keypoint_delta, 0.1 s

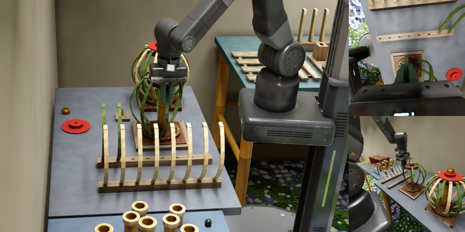R 20 800 1632, 0 100 1, -99 1 -16, 10. Base. Camera 1742, 3 46 89, 100 -5 0

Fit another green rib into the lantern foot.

R499501500511499502491499499 B500500500
